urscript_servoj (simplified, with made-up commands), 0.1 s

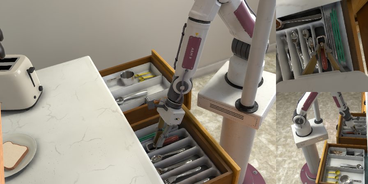R joints -75 32 129 -135 6 147, 172 472 56, 18 36 -92, 88 -48 -2, 14. Camera -291 1075 927, 52 -58 -62, -79 -61 -9
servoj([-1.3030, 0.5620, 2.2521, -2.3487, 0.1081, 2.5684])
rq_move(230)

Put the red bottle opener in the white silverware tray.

servoj([-1.2998, 0.6070, 2.2460, -2.5808, 0.1264, 2.8022])
rq_move(255)
